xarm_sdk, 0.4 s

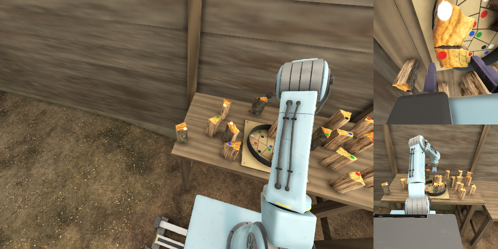R 653 -105 142, 0 0 -100, -100 2 0, 62. Base. Camera 13 205 733, 59 17 -79, 27 -96 0
arm.set_servo_cartesian([653.1, -105.2, 142.3, -179.9, 0.1, -91.0])
arm.set_gripper_position(732)
base.move(0.0, 0.0, 0.0)

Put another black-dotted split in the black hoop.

arm.set_servo_cartesian([706.4, -70.5, 173.4, -180.0, -2.8, -83.0])
arm.set_gripper_position(617)
base.move(0.0, 0.1, 0.0)
